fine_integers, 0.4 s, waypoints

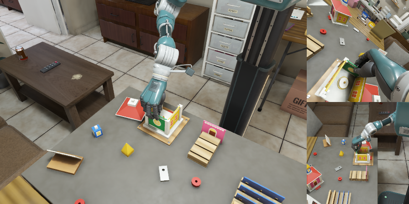R 401 -104 836, 3 6 -100, 95 31 5, 0, tips 15 40 125, 22 55 126, 4 54 125, -10 40 67, -21 39 60. Base. Camera 782 314 1425, -48 -55 -68, -75 67 -1
40071,-10382,83550,-18389,-25259,-1049,0,1522,4007,12514,2213,5515,12589,417,5383,12496,-974,4015,6656,-2111,3925,5989,0,0,0

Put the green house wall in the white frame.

40077,-10423,83739,-18391,-25255,-1052,294,1496,3770,12520,2166,5742,12569,412,5608,12492,-982,4030,6682,-2055,3935,5945,-3,-1,1
